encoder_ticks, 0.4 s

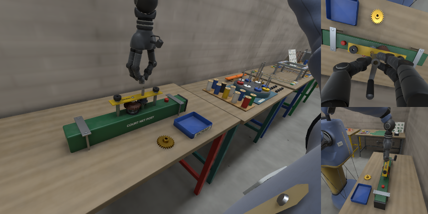R joints 134 33 -121 115 -72 31 66, 675 -166 247, -1 0 -100, -18 98 0, 11, tips 0 -18 176, 15 15 177, -15 17 178. Torso joints 562. Camera 152 163 472, 65 -56 -51, -60 -79 11
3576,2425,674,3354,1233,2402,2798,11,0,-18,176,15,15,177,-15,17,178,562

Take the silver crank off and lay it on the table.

3555,2346,718,3356,1260,2452,2896,0,0,8,163,15,-5,168,-15,-4,168,562
